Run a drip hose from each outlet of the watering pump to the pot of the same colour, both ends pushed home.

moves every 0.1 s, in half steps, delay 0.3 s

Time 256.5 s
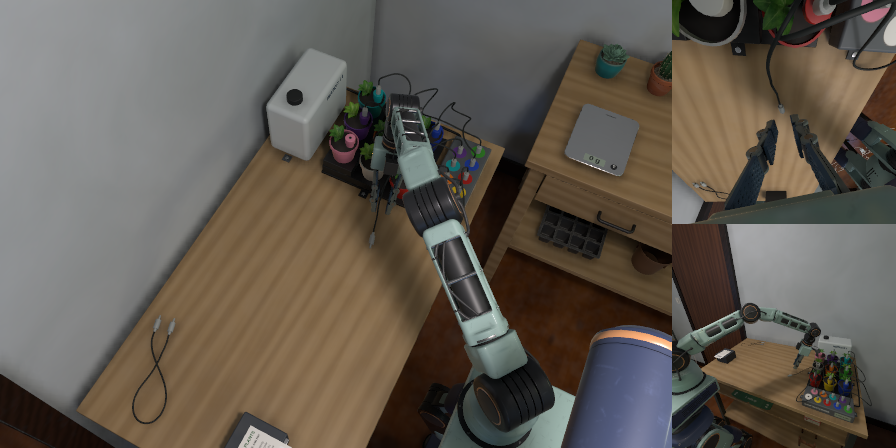C560 R531847464488593464598506482024e546753406

hold
R498500501
hold
hold
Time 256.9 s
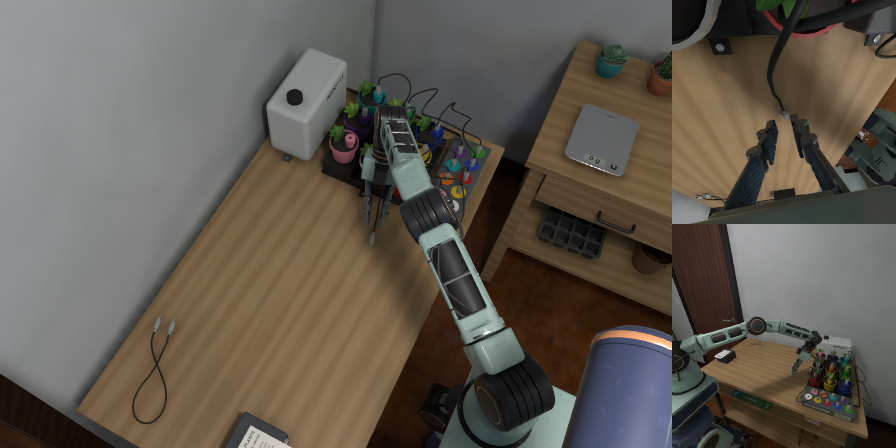C560 R528858462490589456597500476024e546767410

R499510496
R499522488497500499500
R499530484496500501500
R499530484496500501500
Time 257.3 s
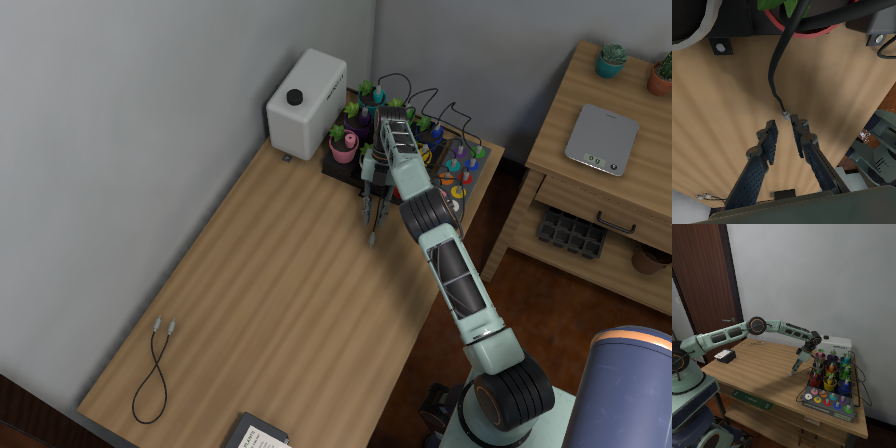C560 R528858462489590457597500476024e546767410

R499528484
R497526485498500501500
R498522489
R498516494
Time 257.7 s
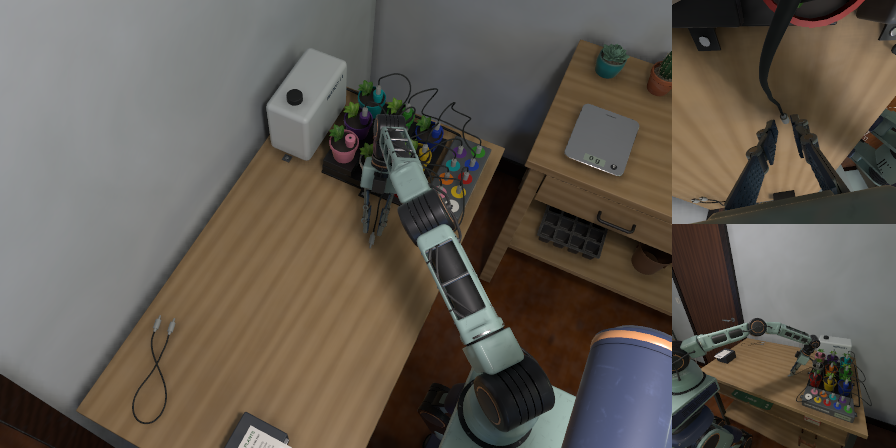C560 R527864459489588454597500476024e545769410

R498508497
hold
hold
R500500500500500500476
